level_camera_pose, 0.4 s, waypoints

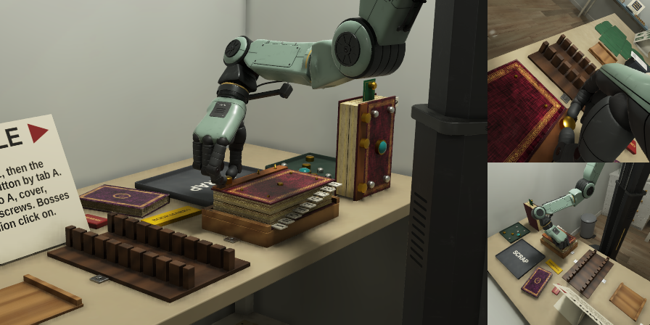R -32 445 1522, 0 100 0, -45 0 -89, 8, tips 23 36 129, 24 73 130, 8 52 88, -13 49 79. Base. Camera 535, 0 26 97, 100 -1 0
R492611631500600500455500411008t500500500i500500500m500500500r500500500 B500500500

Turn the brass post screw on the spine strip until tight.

R492611631500600500419500441000t501509497i501492497m501500493r500500494
